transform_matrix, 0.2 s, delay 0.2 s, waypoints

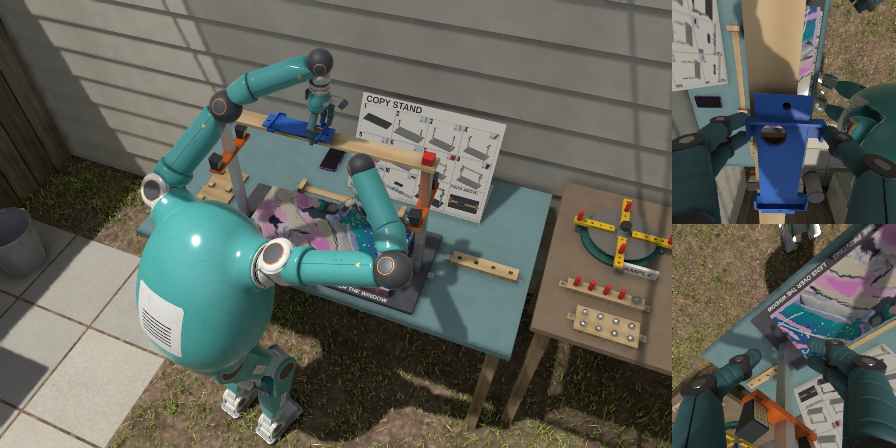R 357 -310 1086, 10 -3 -99, 35 93 1, 50, tips 0 -34 145, 12 33 147, -12 33 147. L 447 -70 1256, -2 7 -100, -97 -24 0, 80, tips 0 51 145, 12 -47 146, -12 -46 146. Base. Camera -550 -951 2346, 50 43 -75, 60 -80 -4
right matrix: -0.929 0.355 0.101 0.357 0.354 0.935 -0.026 -0.310 -0.104 0.012 -0.995 1.086; gripper: 0.050; thumb: 0.000 -0.034 0.145; index: 0.012 0.033 0.147; middle: -0.012 0.033 0.147
left matrix: 0.234 -0.972 -0.023 0.447 -0.969 -0.235 0.075 -0.070 -0.078 0.005 -0.997 1.256; gripper: 0.080; thumb: 0.000 0.051 0.145; index: 0.012 -0.047 0.146; middle: -0.012 -0.046 0.146
base: 0.000 0.000 0.000

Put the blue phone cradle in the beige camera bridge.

right matrix: -0.929 0.355 0.102 0.357 0.354 0.935 -0.026 -0.309 -0.104 0.012 -0.994 1.087; thumb: 0.000 -0.033 0.145; index: 0.012 0.033 0.146
left matrix: 0.234 -0.972 -0.020 0.449 -0.969 -0.235 0.077 -0.069 -0.080 0.001 -0.997 1.241; gripper: 0.066; thumb: 0.000 0.026 0.142; index: 0.012 -0.027 0.145; middle: -0.012 -0.026 0.144
base: 0.000 0.000 -0.001
